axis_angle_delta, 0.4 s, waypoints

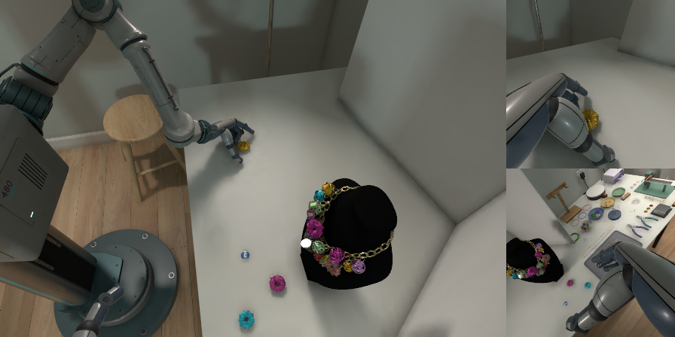R 470 -312 351, 37 69 -62, 61 -68 -40, 93, tips 15 -10 122, 21 103 119, 4 105 123, -13 105 119, -28 101 98. L 600 224 15, 65 -26 -71, -36 -93 2, 64, tips 15 9 122, 16 -103 118, 6 -36 87, -8 -31 78, -18 -32 70. Camera 594 -355 764, 3 55 -84, 100 -4 1

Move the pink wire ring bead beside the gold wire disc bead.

right position: 0.0 0.0 0.0
left position: 0.1 -0.6 2.1; rotation: -0.01 0.02 -1.00 0.2; gripper: 4.3; thumb: 0.0 -1.5 -0.2; index: -0.1 1.8 -0.2; middle: 0.0 0.0 0.0; ring: 0.0 0.0 0.0; little: 0.0 -0.1 0.1
